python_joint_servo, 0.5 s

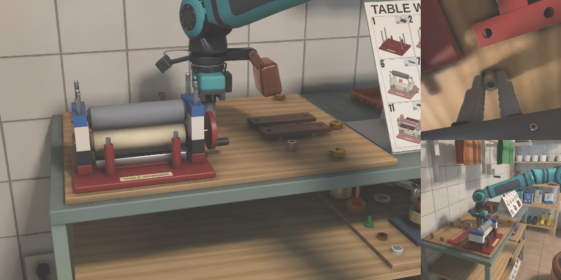R joints -17 25 84 0 70 117, 854 242 790, 0 0 -100, 98 -18 0, 17. Camera -106 592 1149, 88 -32 -35, -35 -94 -1
arm.servo_j([-0.296, 0.440, 1.471, 0.002, 1.227, 2.048])
arm.gripper.move(0.017)

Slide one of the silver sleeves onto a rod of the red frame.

arm.servo_j([-0.302, 0.411, 1.385, 0.001, 1.343, 2.054])
arm.gripper.move(0.012)
